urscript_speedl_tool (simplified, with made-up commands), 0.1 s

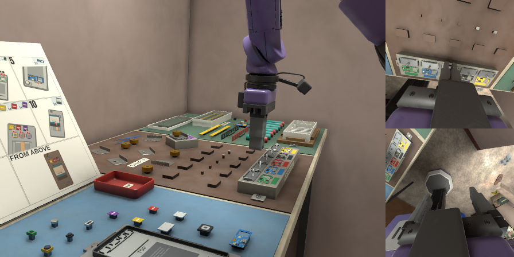R 509 -56 792, 0 100 0, 85 0 52, 94. L 149 189 743, 0 100 0, 41 0 91, 7. Base. Camera 252, 1 21 98, 100 -3 0

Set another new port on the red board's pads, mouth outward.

right: speedl(in_tool([0.000, 0.000, 0.000, 0.00, 0.00, 0.00]), a=5)
right: rq_move(0)
left: speedl(in_tool([-0.104, -0.009, 0.026, 0.00, 0.00, 0.00]), a=5)
left: rq_move(239)
set_base([0.000, 0.000, 0.00])
